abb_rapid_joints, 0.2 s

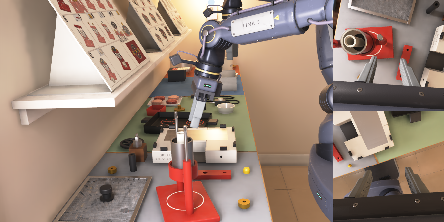R joints 0 7 16 77 -21 101 27, 402 -250 317, 0 0 -100, -26 -97 0, 64. L joints -22 23 4 87 -33 67 45, 512 108 204, 29 5 -96, 16 -99 -1, 44. Torso joints 478. Base. Camera 430 1012 500, 16 -95 -28, -99 -15 -7
T_ROB_R: MoveAbsJ [0.1,6.9,15.8,77.3,-21.4,101.0,27.4], vmax, fine, tool0;
T_ROB_R: g_MoveTo 64.3;
T_ROB_L: MoveAbsJ [-22.4,23.5,4.3,87.3,-32.5,66.7,44.9], vmax, fine, tool0;
T_ROB_L: g_MoveTo 44.1;
Set_torso [478.1];
Set_base [0.0,0.0,0.0];

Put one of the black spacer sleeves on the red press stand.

T_ROB_L: MoveAbsJ [-26.1,23.8,3.3,93.4,-40.5,56.1,51.3], vmax, fine, tool0;
Set_base [0.0,0.1,0.0];
